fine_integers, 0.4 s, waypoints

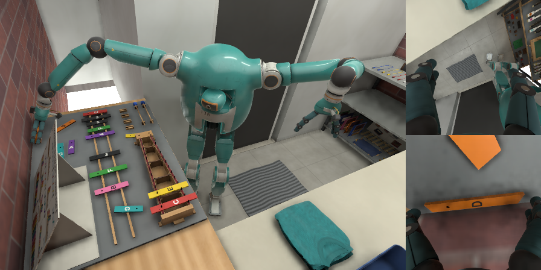R 282 -852 843, 24 -39 -89, 89 46 4, 126, tips 0 -98 129, 12 99 131, -12 98 132. L 339 402 1080, 0 0 -100, 0 -100 0, 126, tips 0 75 145, 12 -74 147, -12 -74 147. Base. Camera 1109 -25 1646, -76 -2 -65, -9 99 8
28174,-85220,84298,14208,23029,-2914,12610,0,-9844,12853,1151,9868,13108,-1152,9754,13165,33946,40202,108045,31414,19,-15,12610,0,7514,14544,1152,-7406,14654,-1151,-7406,14654,0,0,0

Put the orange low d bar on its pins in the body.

28183,-85218,83788,14208,23029,-2917,12610,0,-9864,12834,1151,9825,13063,-1152,9795,13185,33950,40215,108028,31421,19,-44,12610,0,7515,14544,1151,-7410,14652,-1152,-7410,14652,16,7,-1
